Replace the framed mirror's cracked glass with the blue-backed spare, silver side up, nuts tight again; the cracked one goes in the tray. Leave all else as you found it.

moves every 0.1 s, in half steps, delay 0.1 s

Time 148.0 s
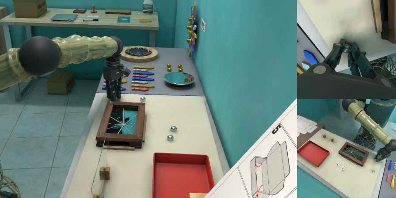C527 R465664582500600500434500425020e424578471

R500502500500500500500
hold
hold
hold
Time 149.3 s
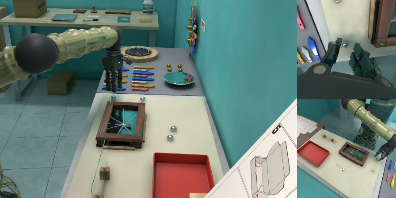C527 R467650579500600500459500409039e423576468

R544494424500470500504e504516439
R548500417500470500500e503518437
R547500419498470499500e501518440
R538500434498470499500e501518452
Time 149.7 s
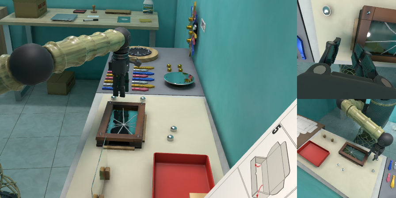C527 R476649562500600500482500402043e424579455

R527500451500472500500
R516500474500484500500
hold
R500498500
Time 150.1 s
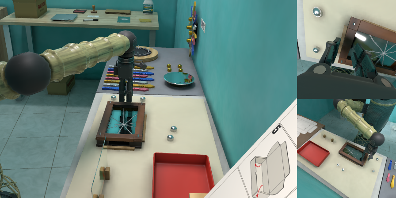C527 R481649553500600501498501400043e424582447

hold
hold
hold
hold
hold
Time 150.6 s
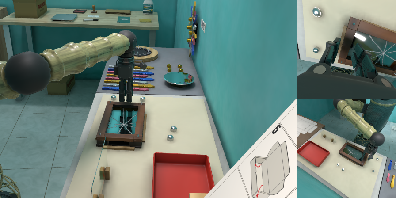C527 R481649553500600500497500400043e424582447

R500516500
R499532502
R499538502
R499534502e508518502
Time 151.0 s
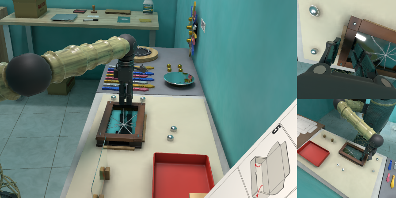C527 R481653553500600500497500400043e424583447

R499522502e506516501
R500508500
hold
R498498499500498500479
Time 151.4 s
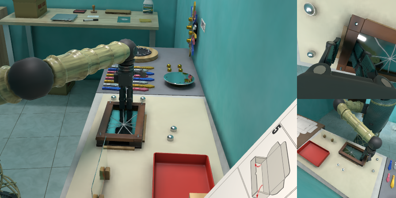C527 R481657553500600500497500400043e425586447

R500500500
hold
hold
R499496502
R499486502
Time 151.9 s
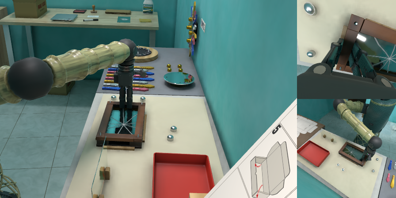C527 R481657553500600500498500400027e425586447

R499472502
R499458502500500500500
R499456502
R500472500e497492501
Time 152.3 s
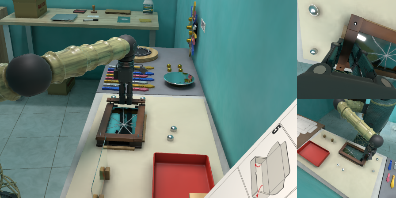C527 R481652553500600500498500400027e424583447

R500490500e502502501
hold
hold
R501494517
